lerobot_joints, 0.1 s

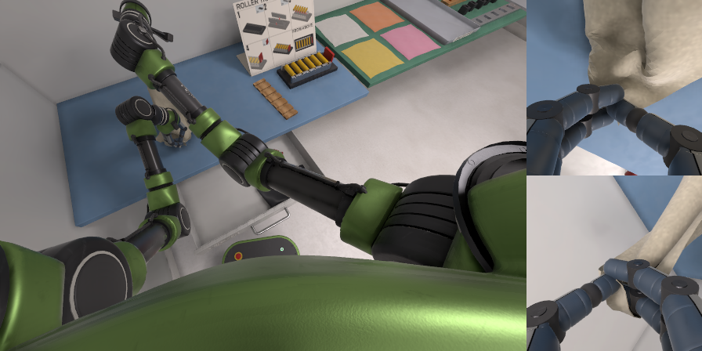R joints -42 55 67 -53 -48 -109, 768 270 1181, 72 38 -58, -69 30 -66, 0, tips 0 -3 142, 12 0 144, -12 2 145. L joints 10 19 100 30 -93 136, 599 263 865, -2 2 -100, 74 -67 -3, 0, tips 0 3 141, 12 -1 142, -12 -6 144. Torso joints 561. Base. Head -9 66. Camera 94 -7 1544, 40 -6 -91, -15 -99 0
{"right_j1.pos": -41.9, "right_j2.pos": 54.8, "right_j3.pos": 67.2, "right_j4.pos": -53.0, "right_j5.pos": -47.9, "right_j6.pos": -108.7, "right_grip.pos": 0, "right_thumb_x.pos": 0.0, "right_thumb_y.pos": -3.3, "right_thumb_z.pos": 141.6, "right_index_x.pos": 11.5, "right_index_y.pos": 0.4, "right_index_z.pos": 144.3, "right_middle_x.pos": -11.5, "right_middle_y.pos": 1.7, "right_middle_z.pos": 145.0, "left_j1.pos": 10.2, "left_j2.pos": 19.0, "left_j3.pos": 99.7, "left_j4.pos": 29.5, "left_j5.pos": -92.5, "left_j6.pos": 135.9, "left_grip.pos": 0, "left_thumb_x.pos": 0.0, "left_thumb_y.pos": 2.6, "left_thumb_z.pos": 140.9, "left_index_x.pos": 11.5, "left_index_y.pos": -0.8, "left_index_z.pos": 142.4, "left_middle_x.pos": -11.5, "left_middle_y.pos": -6.1, "left_middle_z.pos": 144.3, "t1.pos": 561.2, "forward.pos": 0.0, "left.pos": 0.0, "turn_left.pos": 0.0, "pan.pos": -8.6, "tilt.pos": 65.8}

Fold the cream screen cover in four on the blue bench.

{"right_j1.pos": -41.5, "right_j2.pos": 54.3, "right_j3.pos": 69.0, "right_j4.pos": -51.6, "right_j5.pos": -48.6, "right_j6.pos": -111.0, "right_grip.pos": 0, "right_thumb_x.pos": 0.0, "right_thumb_y.pos": 18.6, "right_thumb_z.pos": 127.3, "right_index_x.pos": 11.5, "right_index_y.pos": -17.9, "right_index_z.pos": 133.4, "right_middle_x.pos": -11.5, "right_middle_y.pos": -18.4, "right_middle_z.pos": 132.9, "left_j1.pos": 10.8, "left_j2.pos": 18.8, "left_j3.pos": 101.9, "left_j4.pos": 29.7, "left_j5.pos": -93.3, "left_j6.pos": 135.0, "left_grip.pos": 0, "left_thumb_x.pos": 0.0, "left_thumb_y.pos": -16.2, "left_thumb_z.pos": 128.9, "left_index_x.pos": 11.5, "left_index_y.pos": 12.0, "left_index_z.pos": 135.3, "left_middle_x.pos": -11.5, "left_middle_y.pos": 13.4, "left_middle_z.pos": 134.2, "t1.pos": 561.2, "forward.pos": -0.2, "left.pos": 0.1, "turn_left.pos": 0.0, "pan.pos": -8.5, "tilt.pos": 65.8}
